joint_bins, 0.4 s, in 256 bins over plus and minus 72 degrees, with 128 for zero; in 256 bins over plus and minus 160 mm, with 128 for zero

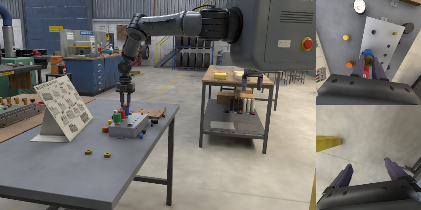R joints 101 43 -116 93 -72 7 139, 518 -289 205, 0 0 -100, 0 100 0, 94. L joints 92 40 -127 56 -60 21 -97, 582 459 129, 0 0 -100, -46 -89 0, 25. Torso joints 535. Base. Camera -891 730 485, 93 -29 -23, -29 -96 2

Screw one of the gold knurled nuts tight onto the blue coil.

127 128 128 127 129 127 128 255 128 127 125 128 131 130 43 43 133 128 128 128
